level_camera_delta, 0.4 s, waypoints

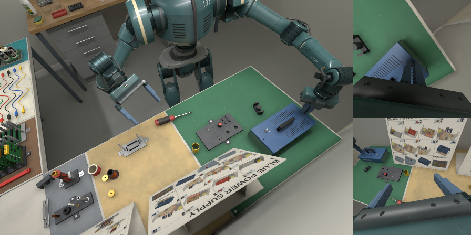R -155 490 337, 61 64 -47, -60 -1 -80, 110. L 503 667 406, -1 100 -1, 91 1 -41, 7. Base. Camera 747, -8 85 52, 100 9 0

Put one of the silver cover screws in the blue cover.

R500500500 L500504500500500500493 B500500500
